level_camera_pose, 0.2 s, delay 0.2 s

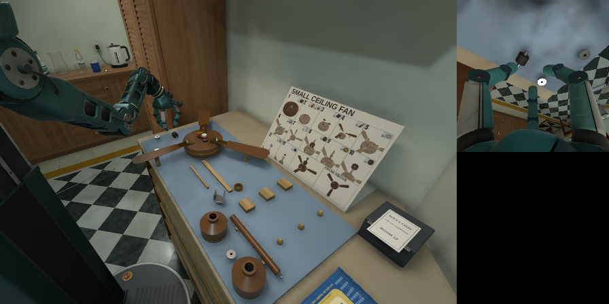R -299 483 905, -2 100 -3, -81 -3 -59, 48, tips 0 -39 153, 25 15 153, -25 15 153. Base. Camera 566, -1 58 81, 100 2 0
R425621476498600497419497441048t500500500i500500500m500500500 B500500500

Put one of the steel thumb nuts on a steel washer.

R413627476499600500436499423018t500518496i483490494m517490494
